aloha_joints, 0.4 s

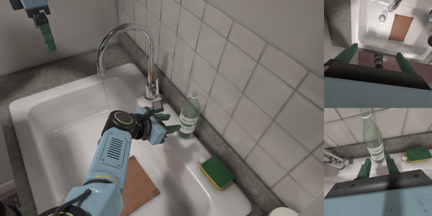R joints 103 34 -118 95 -148 49 -89, 653 -165 141, 86 5 -51, 8 -100 3, 42. L joints 137 24 -107 85 -48 98 -122, 409 106 371, 0 0 -100, 0 -100 0, 110. Torso joints 324. Camera 365 -490 709, 39 52 -76, 84 -53 7
[2.390, 0.412, -1.864, 1.489, -0.842, 1.708, -2.125, 1.00, 1.802, 0.585, -2.064, 1.666, -2.582, 0.850, -1.557, 0.38, 0.324]

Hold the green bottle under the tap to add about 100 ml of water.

[2.389, 0.412, -1.864, 1.488, -0.842, 1.708, -2.126, 1.00, 1.791, 0.570, -2.064, 1.635, -2.580, 0.836, -1.562, 0.38, 0.324]
